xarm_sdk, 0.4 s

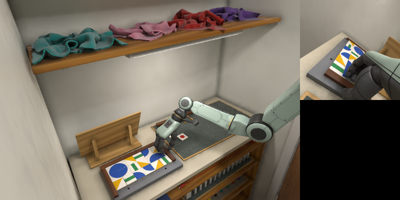R 513 393 49, -1 10 -99, -2 99 10, 30, tips 19 32 148, 31 81 150, 8 81 150, -13 49 75. Camera -152 783 769, 79 -38 -48, -46 -89 -6
arm.set_servo_cartesian([513.0, 393.3, 48.8, 174.3, -0.4, -178.6])
arm.set_gripper_position(219)
arm.move_thumb(19.3, 32.0, 148.3)
arm.move_index(31.3, 80.9, 150.0)
arm.move_middle(8.2, 80.8, 149.6)
arm.move_ring(-13.5, 48.5, 74.8)

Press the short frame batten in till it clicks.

arm.set_servo_cartesian([513.0, 393.4, 51.4, 174.3, -0.4, -178.6])
arm.set_gripper_position(222)
arm.move_thumb(19.5, 31.7, 148.4)
arm.move_index(31.2, 81.2, 150.0)
arm.move_middle(8.2, 81.2, 149.6)
arm.move_ring(-13.5, 47.9, 79.5)
